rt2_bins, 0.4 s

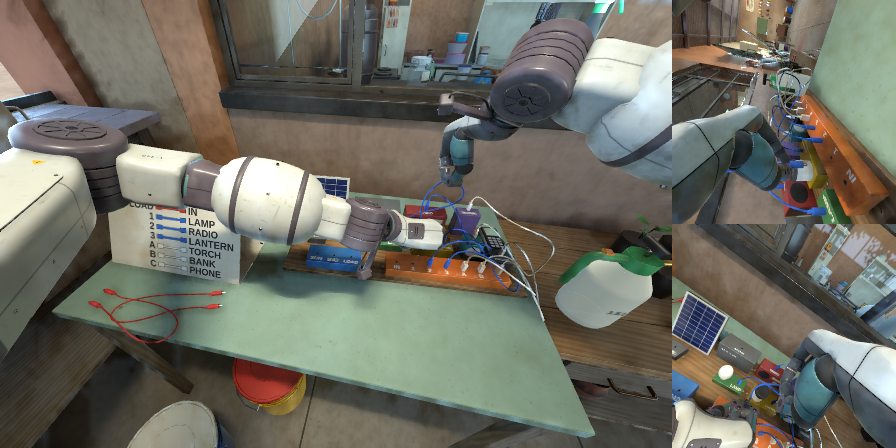R 722 -165 305, 0 0 -100, 100 0 0, 0, tips 24 49 134, 28 65 136, 9 56 79. L 715 -137 137, 72 -15 -68, 6 99 -16, 0, tips 21 -47 152, 25 -69 154, 9 -56 79. Base. Camera 230 12 586, 74 10 -66, 14 -99 0

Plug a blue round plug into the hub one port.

0 117 126 100 128 128 128 255 128 128 128 128 128 128 128 128 128 117 126 108 125 132 128 255 128 128 128 128 128 128 128 128 128 128 128 128
